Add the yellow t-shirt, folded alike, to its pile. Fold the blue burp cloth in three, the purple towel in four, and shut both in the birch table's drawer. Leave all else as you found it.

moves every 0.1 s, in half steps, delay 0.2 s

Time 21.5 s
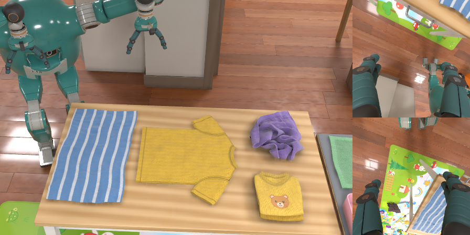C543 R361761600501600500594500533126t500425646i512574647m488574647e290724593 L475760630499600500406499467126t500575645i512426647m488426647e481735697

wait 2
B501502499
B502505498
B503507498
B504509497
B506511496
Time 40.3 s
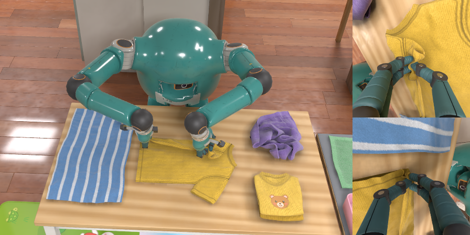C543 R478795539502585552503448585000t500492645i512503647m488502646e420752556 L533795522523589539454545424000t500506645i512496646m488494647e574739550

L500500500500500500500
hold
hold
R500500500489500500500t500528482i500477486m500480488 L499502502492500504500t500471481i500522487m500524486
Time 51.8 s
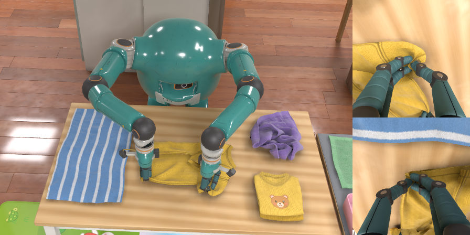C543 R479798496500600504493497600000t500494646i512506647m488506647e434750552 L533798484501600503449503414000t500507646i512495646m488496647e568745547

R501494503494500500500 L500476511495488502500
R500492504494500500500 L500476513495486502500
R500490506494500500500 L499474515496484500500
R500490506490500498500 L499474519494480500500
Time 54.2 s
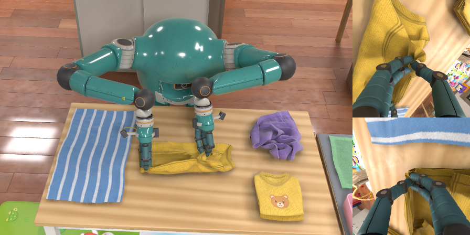C543 R479794504502590457494543590000t500494646i512506647m488505647e411745562 L531788514510594467543466417000t500506645i512495646m488497647e595729559

R501506503494500500500 L499520515492482499500
R500506504494500500500 L499520515494484500500
R499506504494500500500 L500520513496486500500
L500512506498490499500
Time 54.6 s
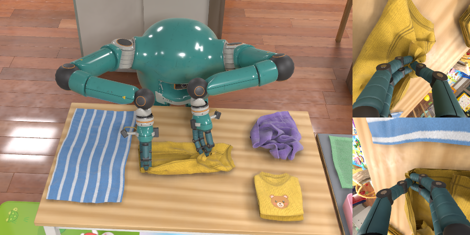C543 R479795505503588452494548588000t500494646i512506647m488505647e409746563 L531792517515592463554461425000t500506645i512495646m488497647e594729559

R500502500
L500500500500500500500
L500500500
Rt500534476i500474484m500473484 Lt500468478i500525485m500526484
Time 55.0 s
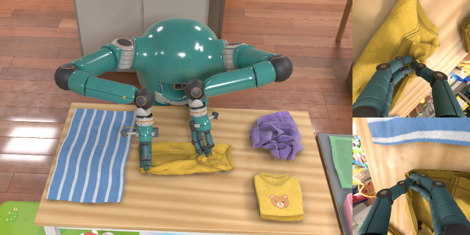C543 R479795505503587450494550586000t500494646i512506647m488505647e409746564 L531794518517591462558460429000t500506645i512495646m488497647e592730558

R498500499511500500500t500522485i500484490m500484490 L498502499507500503500t500479486i500515491m500515490
R498500499521500501500t500498496i500504497m500504497 L498502499517500506500t500502497i500495498m500494498
R500500500526500504500t500481500i500518500m500519500 L500502500521500508500t500519500i500481500m500479500
R501498503527500502500t500477500i500521500m500522500 L500502500521500508500t500522501i500478501m500477500
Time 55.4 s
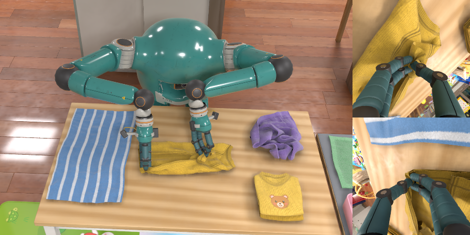C543 R479795505503589455495545589000t500494646i512506647m488506647e409746563 L530794518516593466558463427000t500506645i512494646m488496646e593730558

R501498503527500502500t500478501i500519501m500520501 L497502501520500510500t500521502i500480502m500479501
R499498502529500502500t500490500i500509500m500509500 L497502503520500510500t500509501i500491501m500490501
R500498500533500502500t500498500i500502500m500502500 L499502502524500511500t500502500i500498500m500497500
R500498500535500503500 L499502502527500514500t500499500m500501500
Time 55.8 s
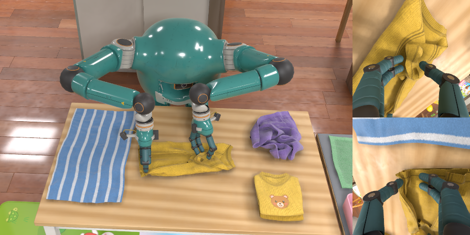C543 R479795506501597475494525596036t500472645i512526646m488526646e414746561 L530795519509598481560479423036t500527645i512474647m488474646e594732557

R500500500537500503500 L497502501528500517500
R502500501537500503500 L497502503528500517500
R501500503529500502500 L497500503522500515500
R499500504521500501500 L496500505515500510500
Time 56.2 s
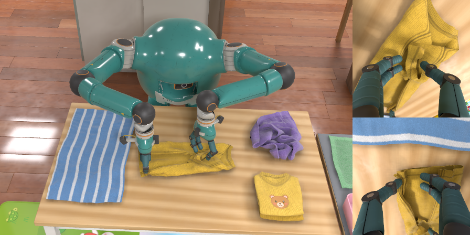C543 R479795507500600502493498600037t500472645i512526646m488526646e423747556 L529795520498600501561502421037t500528645i512473646m488474646e595736556

R497500507513500500500e511496498 L492500510509500505500e501506498
R499500515 L489502513503500503500e499496502
R499500521 L487502517501500503500
R498500523 L486500520
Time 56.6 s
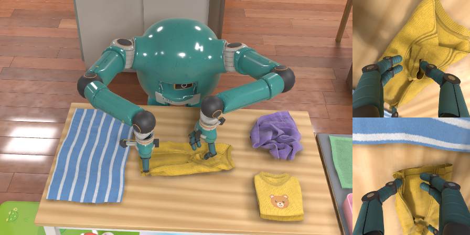C543 R479795509499599517493483598036t500472645i512526646m488526646e430748554 L528795522492599511561514422037t500528645i512473646m488474646e596739555

R499500525502502501500 L484498520502500501500
R498500529 L481500521
R498502529 L481500521
R498502527 L484500520
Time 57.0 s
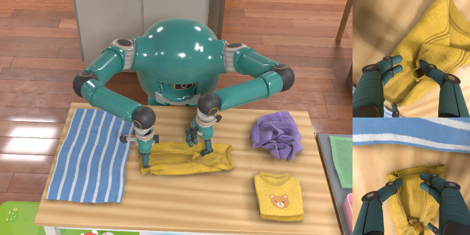C543 R478795514499599517494483598036t500472645i512526646m488526646e426748555 L524795526491599512561515422037t500528645i512473646m488474646e595738555

R500500523 L487500518
R499500519t500504499i500498500m500498500 L488500515
R499496515t500507498i500495499m500495499 L489496511500502500500
R498492512498502499500t500499500i500501500m500501500 L492492510500504500500
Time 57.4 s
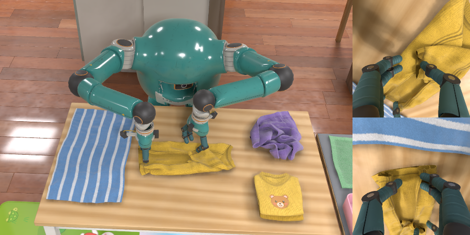C543 R478795520499599517494483598036t500472645i512526646m488526646e422748557 L521795530491599512561515422037t500528645i512473646m488474646e594737555

R498484510496504499500t500498501i500502501m500501501 L495484509498508499500
R498476510496506500500i500503501e493482508 L495478509496510499500
R501470509496506500500e494474511 L493472508494512498500
R501466509494508500500 L493466506494514498500
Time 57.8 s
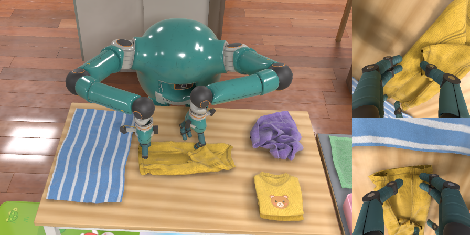C543 R478793522500599515496485599034t500474645i512525646m488526646e419747558 L519793532491599512557514419037t500528645i512473646m488474646e593736555

R500464506492510499500 L496464505494514498500
R499466504492510499500 L499466504495514496500
R499480502 L499478502497510497500
R500494500
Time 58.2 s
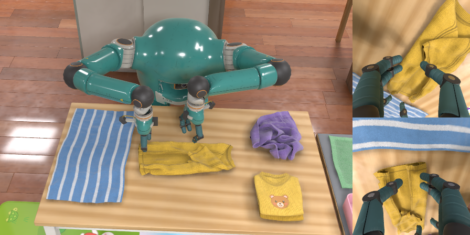C543 R478785524501600510503490599035t500473645i512526647m488526647e418742560 L518785534494599508549510413037t500528645i512473646m488474646e591733556

hold
hold
B500500501
B501497509
B502493524
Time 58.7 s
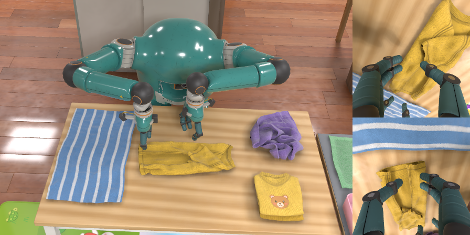C543 R478784524501600509504491600035t500473645i512526647m488526647e417741561 L518784534495600507546509412037t500528645i512473646m488474646e590731556

B504489541
B505486554
B506484563
B507484566
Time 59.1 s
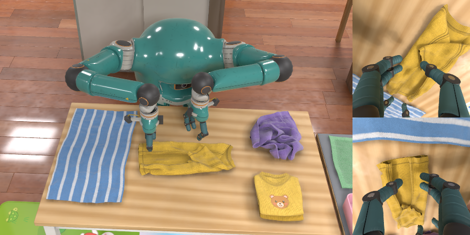C543 R484783522500600509497491600035t500473645i512526647m488526647e421741554 L524784534495600507552509415037t500528645i512473646m488474646e594731561

B507483565
B506484560
B505487550
B504491535
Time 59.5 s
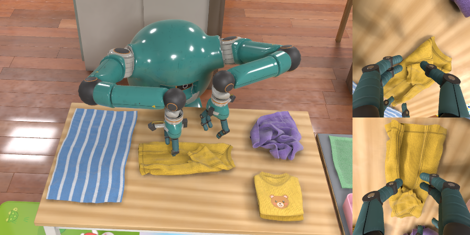C543 R504784516498600509478491597035t500473645i512526647m488526647e436741536 L541784536493600506568509427037t500528645i512473646m488474646e604731577

B502496519
hold
hold
hold
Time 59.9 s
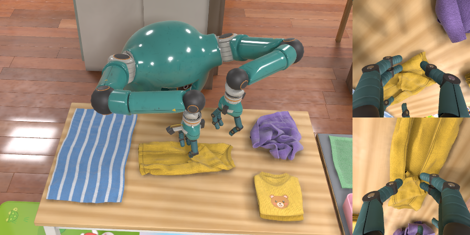C543 R516784515497600509467491594035t500473645i512526647m488526647e446741527 L550784539493600505576509435037t500528645i512473646m488474646e609731587

hold
hold
hold
R506500496500508500500t500497500i500503500m500503500 L500500500498496499500t500503500i500498500m500497500
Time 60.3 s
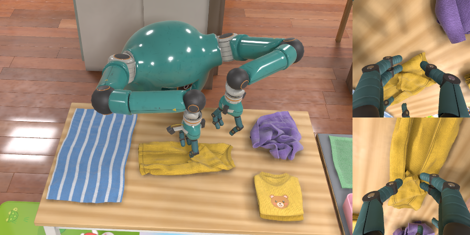C543 R516784515497600508467491594035t500473645i512526647m488526647e446741527 L550784539493600505576509435037t500528645i512473646m488474646e609731587

R512500492500516500500 L501502498498494499500
R515500489499522502500t500497500 L501504498498492499500
R516500487499524502500 L501504498498490499500t500501500
R516500487499526502500 L501504496496490499500i500499500
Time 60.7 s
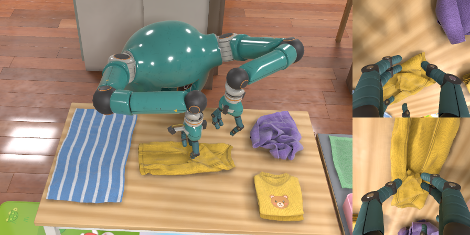C543 R518784514498600509474491596040t500471645i512528647m488528647e447741527 L550784539493600504578508437041t500530646i512472646m488472646e609731587

R518500487499528502500 L501504496496490499500
R520502486500530500500 L501504498496488499500
R520502486500530500500 L501504498496486499500
R522502487499532502500e525494503 L501504496496486500500
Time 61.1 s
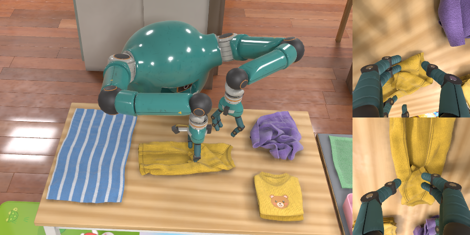C543 R522784511498600509495491599041t500470645i512529647m488529647e452741527 L551785538494600501582506444042t500530646i512471646m488471646e609731588

R522502487499534502500e524490505 L501504496496486500500
R524502488499534502500 L501506496496486499500
R524502488501536503500 L501506496496486499500
R523502489501538503500 L501504496496486500500
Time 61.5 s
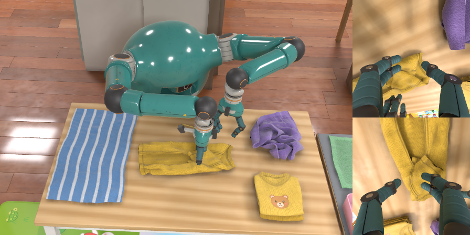C543 R526784508499600509520491598041t500470645i512529647m488529647e457740527 L551786537495600497588504453042t500530646i512471646m488471646e610731588

R522502493499538502500 L501504496494484500500
R523502496499536502500 L501506496494484500500
R525502497500536504500 L501506496496484500500
R525504497500536504500 L501506496496484500500
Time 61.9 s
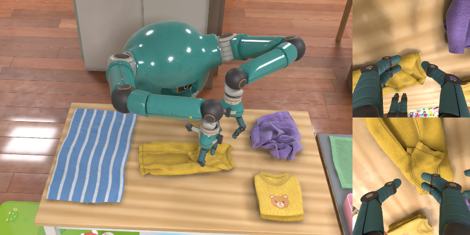C543 R532784506500599510547491588041t500470645i512529647m488529647e462740528 L551787536496600493593501463042t500530646i512471646m488471646e610730589

R524504498500536504500e524494509 L501504496494484500500
R522504500501536503500 L501504496494486500500
R523504502501536503500 L501506496496486500500
R521508501503536503500 L501506496496484500500
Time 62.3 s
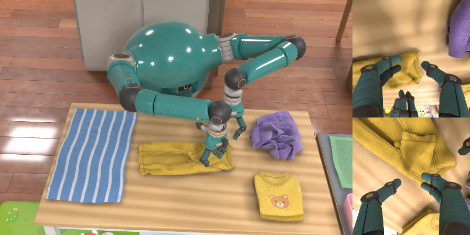C543 R537785506500599511569492572041t500470645i512529647m488529647e469740529 L551788535497599489597500475042t500530646i512471646m488471646e611730590

R521506501502534505500 L501506496496484500500
R521508501500532504500 L501504496495486502500
R520508503501532503500 L501504496495488502500
R518508504501530503500 L501506496496488500500
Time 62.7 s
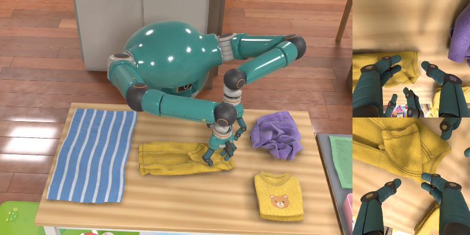C543 R542787506500599513586494550041t500470645i512529647m488529647e474740530 L552789535498599485599500486042t500530646i512471646m488471646e611730590

R516508504501528503500 L501506496496486500500
R516508504503526503500 L501504498496488500500
R515508506502526505500e520496510 L501502498496490500500
R515506506500524504500e514496509 L501504498497490503500
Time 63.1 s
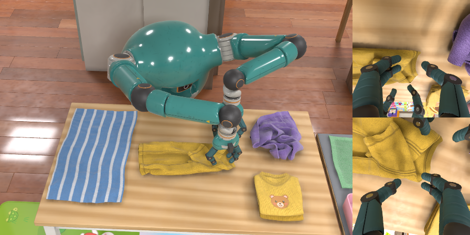C543 R545788507501599514596495529041t500470645i512529647m488529647e478742531 L552790534499598481600501496042t500530646i512471646m488471646e611730591

R512504507501520503500 L501504498497490503500
R509506505501518503500 L501504496497492501500e500494504
R509506505501516503500 L501502496497492501500
hold
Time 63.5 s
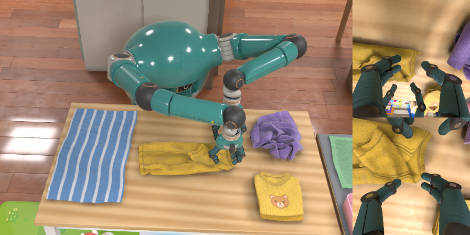C543 R548790508500599515599498512041t500470645i512529647m488529647e482742533 L552791533499598479600502504042t500530646i512471646m488471646e612730591

R502502501
hold
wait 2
R500500500500502500500
L499500502
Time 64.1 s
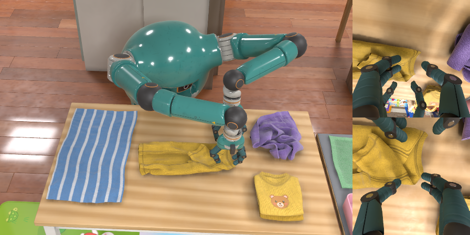C543 R549790509500599516600499507041t500470645i512529647m488529647e483742533 L552791533499597478600503506042t500530646i512471646m488471646e612729592

hold
hold
hold
R500506500499498502500 L500506500499500502500
R502510501500498506500 L498512499500500504500
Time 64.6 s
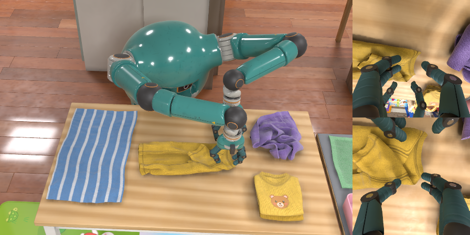C543 R549790509500599516600499506041t500470645i512529647m488529647e483742533 L552791533499597478600503506042t500530646i512471646m488471646e612729592

R501514503499500508500 L498516499502502507500
R499514502499500508500 L498516499502502507500
R499514502500500506500 L498516499502500507500
R502514501500500506500 L498516499501500509500
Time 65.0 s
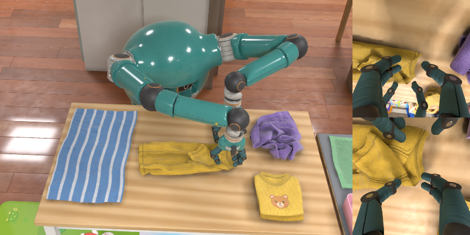C543 R549793509496599515600503507041t500470645i512529647m488529647e485743534 L552794533495597478600506506042t500530646i512471646m488471646e613730592

R502514501499498508500 L498516499501502509500
R501514503499498508500 L498516499502502507500
R499512502500500506500 L498514499502500507500
R500512500500500506500 L496514499500500506500
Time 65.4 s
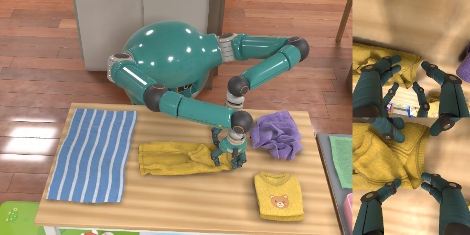C543 R549796509490598515599509507041t500470645i512529647m488529647e489745535 L551797533489597479599512505042t500530646i512471646m488471646e615733592

R500508500
R500504500499500502500 L500504500
R498504499m500501500 L500504500502500501500
hold
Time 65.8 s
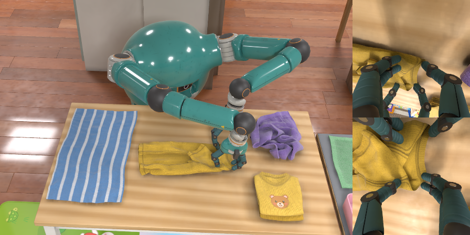C543 R549797509487598515599512507041t500470645i512529647m488528646e491746536 L551799533486597479599515505042t500530645i512471646m488471646e616735592

Rm500501500
Rt500504500i500496500m500497500 Lt500496500i500504500m500504500
R496504499t500505500i500495500m500496500 L497504501t500495500i500505500m500505500
R494504500501500503500i500495500 L494504500501500503500
R494504500t500505500i500495500m500496501 L492504499t500495500i500505500m500505500
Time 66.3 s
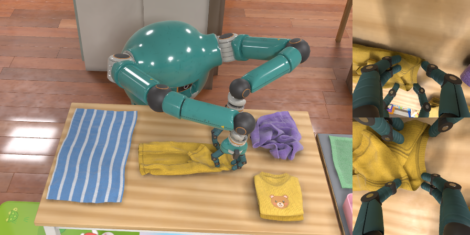C543 R549797509487598514599512507039t500472645i512528647m488528646e491746536 L551799533486597480599515505040t500529645i512472646m488472646e616735592

R494504500501500503500t500505500i500495500m500496501 L494504500499500502500t500496500i500505500m500505500
R494504500500500504500t500505500i500495500 L494504500499500504500t500496500i500505500
R494504500t500505500i500495500m500495500 L494504500500500504500t500496500i500505500m500505500
R494506500500500504500t500505500i500495500m500495500 L494504498t500496500i500505500m500505500
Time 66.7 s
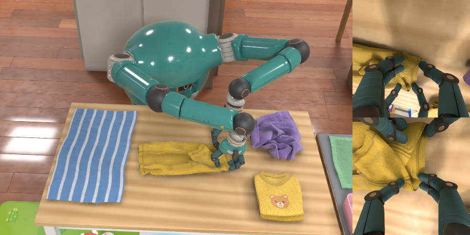C543 R548797509486598515599513508028t500477645i512522647m488524647e491746536 L549799533485597480598517505029t500524645i512478646m488478646e616735592

R492506499500500504500t500505500i500495500m500495500 L494504498501502503500t500496500i500505500
R492504499500500504500t500505500i500495500m500495500 L494504500500502504500t500496500i500505500m500505500
R492504499500500504500t500505500i500495500m500496500 L494504500500500506500t500496500i500505500m500505500
R494504500500500506500t500505500i500494500m500496500 L494504500500500506500i500505500
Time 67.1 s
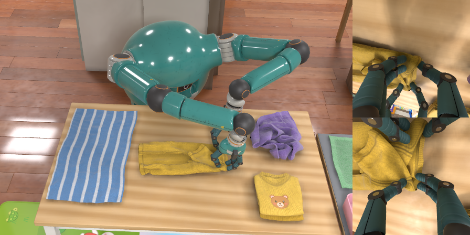C543 R547798509484598514598516508017t500483646i512516647m488519646e491746536 L548800533482596480598519504020t500520645i512483647m488483646e616736591

R494504500502500507500t500505500i500494500m500496501 L494504500500500506500t500496501i500505500m500505500
R494504498502500507500t500505500i500494500 L494504500502500505500i500505500m500505500
R493504497500500506500t500506500i500494500m500496501 L494504500502502505500t500496501i500505500m500505500
Rt500506499i500493499m500495500 L496504500500502504500t500495500i500506500m500505500
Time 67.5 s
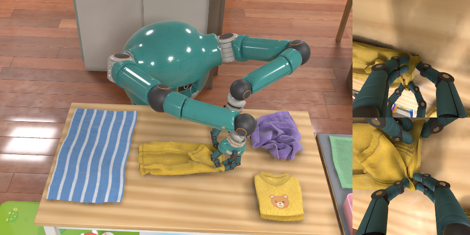C543 R546798509480597515598519508008t500488646i512511647m488514646e492747536 L547800533478595480597523504010t500515645i512488647m488488647e617737592

R496504499500500504500t500507499i500492499m500495500 Lt500495500i500506500m500505500
Rt500505499i500492499m500495500 L498504499t500494500i500506500m500505500
Rt500502499i500492499m500495500 Lt500494500i500507499m500506500
Ri500496498m500494500 Lt500493500i500508499m500506500
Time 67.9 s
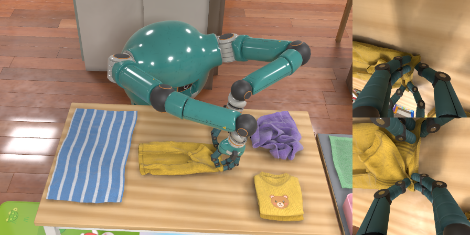C543 R545798509476596515597523508001t500491647i512508648m488511647e494747537 L546799532476595480597525504002t500511646i512492648m488493647e617738592

Ri500496498m500494500 L500504500t500492496i500508496m500507497
Rm500493499 Lt500478488i500519491m500518491
Rm500493499 Lt500467478i500529483m500527484
Rt500509496i500492497m500494497 Lt500464476i500531482m500529483
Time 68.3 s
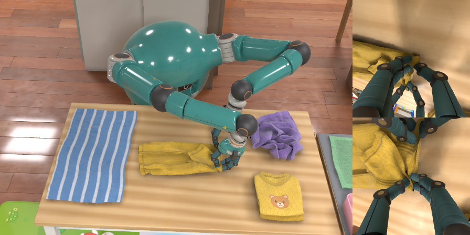C543 R545798509476596515597523508001t500488647i512506648m488507648e494747538 L546799532475595480597526504000t500509646i512494648m488495648e617738592

Rt500522489i500482491m500484492
Rt500533480i500474485m500476486 Lt500466477
R498502499t500536476i500472482m500473483
Rm500473484
Ri500472483
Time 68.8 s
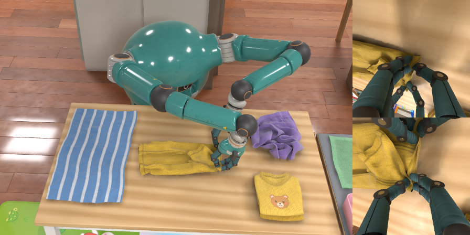C543 R545798509476596515597523508000t500491646i512504647m488506647e494748538 L546799532475595480597526504000t500507646i512495648m488495647e617738592

Rt500533477
R499496497 L500500500
R496486499501500498500 L497488501
R496478499t500532479i500474484m500475485 L496476500501500498500
R494474500500500496500t500526484i500478487m500479488 L493472502
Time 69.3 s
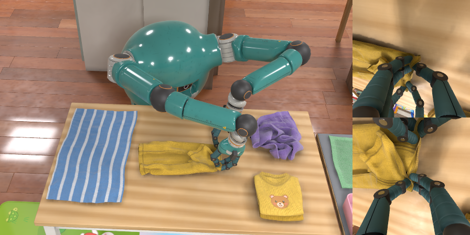C543 R544797509476596515597523508000t500492645i512504647m488505647e494747537 L546799532475595480597526504000t500507646i512495648m488496647e617738592

R494474500t500521489i500482491m500484492 L491472501500498496500
R490474498499500497500t500518491i500485492m500486493e484478498 L489470500
R489474500500500496500t500517492i500486493m500487494e482474496 L489470500500500496500
R489474500 L487470500500500496500
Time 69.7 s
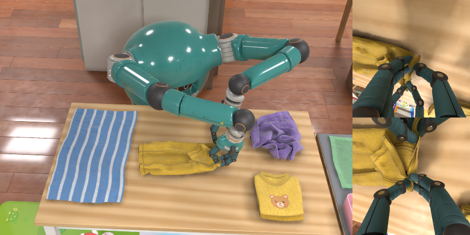C543 R543792509479597515598520508000t500491646i512504647m488506647e491744537 L544793532478595480597523504000t500507646i512496648m488496647e615735591

R487474500500500496500 L485470501501500496500
R484474498500500494500 L483470500501500496500
R481472499500500494500 L480470501500500494500
R480472501500500494500 L478470502500498494500e471472493
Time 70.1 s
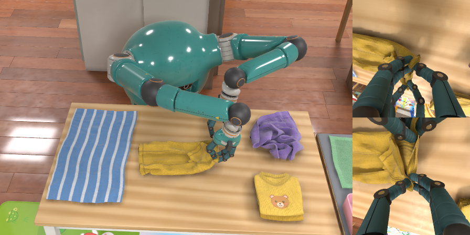C543 R540786509482597514598517508000t500491646i512504647m488506647e486740536 L541786532480596480598521504000t500507646i512496648m488496647e612731590

R480476501500500494500 L477472500500498494500
R479478499500502496500 L477476500498500493500
R477480498500502494500 L475476499498500493500
R477482500500500494500 L474480501500500494500
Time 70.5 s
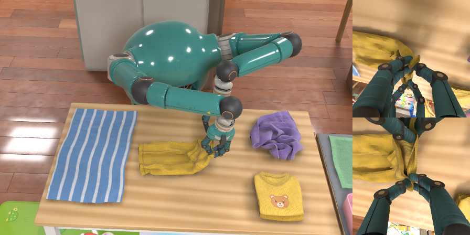C543 R536780509487598514599512508000t500491646i512504647m488506647e479736534 L537780532485597480599516505000t500507646i512496648m488496647e606726588

R475484499500500494500t500519490i500484492m500485493 L472480500500498494500
R475484499501500492500t500517492i500486493m500486494 L472482500501498492500
R472484500501500492500 L470482500499500491500e465496480
R470486500498500493500e454486498 L468484499499500491500e465502478
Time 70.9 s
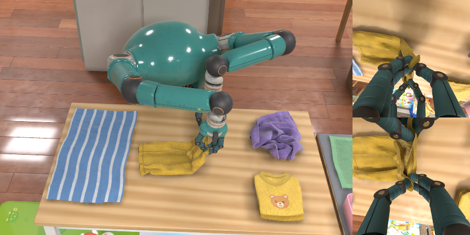C543 R531776509492599514600507507000t500491646i512504647m488506647e471734532 L531775532491597480599511506000t500507646i512496648m488496647e599722586

R471490498499500491500 L468488499500498494500
R470492500501502492500 L468490501498498493500
R470496500501502492500 L468496501499500491500
R473500498501500492500 L468500499499500491500
